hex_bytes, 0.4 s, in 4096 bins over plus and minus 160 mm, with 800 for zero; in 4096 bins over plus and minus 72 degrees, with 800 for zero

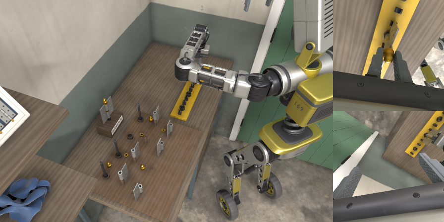R 420 605 1158, 0 100 0, -92 0 -40, 110. L 169 930 1134, 0 100 0, 97 0 -25, 21. Base. Camera 1082, 0 76 65, 100 0 0

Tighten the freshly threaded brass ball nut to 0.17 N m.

800800800800800800000804802804800802DA9FFB800800800
